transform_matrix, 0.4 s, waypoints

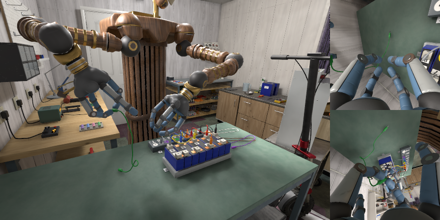R 476 -547 323, 13 48 -87, -22 87 45, 6, tips 0 -13 161, 115 0 177, 0 13 161, -127 0 173. L 529 -381 222, -18 -69 -71, -56 66 -50, 30, tips 0 25 179, 25 0 179, 0 -24 179, -25 0 179. Base. Camera 1030 -773 529, -71 62 -33, 65 76 1
right matrix: -0.967 -0.219 0.128 0.476 -0.133 0.868 0.478 -0.547 -0.215 0.445 -0.869 0.323; gripper: 0.006; thumb: 0.000 -0.013 0.161; index: 0.115 0.000 0.177; middle: 0.000 0.013 0.161; ring: -0.127 0.000 0.173
left matrix: -0.809 -0.561 -0.179 0.529 -0.306 0.660 -0.686 -0.381 0.503 -0.500 -0.705 0.222; gripper: 0.030; thumb: 0.000 0.025 0.179; index: 0.025 0.000 0.179; middle: 0.000 -0.024 0.179; ring: -0.025 0.000 0.179
base: 0.000 0.000 0.000

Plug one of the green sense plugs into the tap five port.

right matrix: -0.746 -0.649 0.150 0.508 -0.470 0.673 0.571 -0.555 -0.471 0.355 -0.807 0.380; gripper: 0.000; thumb: 0.000 -0.005 0.155; middle: 0.000 0.001 0.152; ring: -0.129 0.000 0.171
left matrix: -0.808 -0.561 -0.179 0.529 -0.306 0.660 -0.686 -0.381 0.503 -0.499 -0.705 0.222
